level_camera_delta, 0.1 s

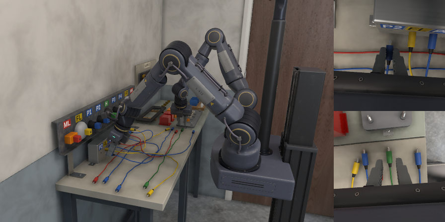R 103 513 1536, 11 91 39, 96 0 -27, 24. L -224 520 1125, -39 91 10, 26 0 97, 12. Base. Camera 571, 1 28 96, 100 -3 0

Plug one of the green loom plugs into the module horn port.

R500502502500499500500 L497500501500500500488 B500500500
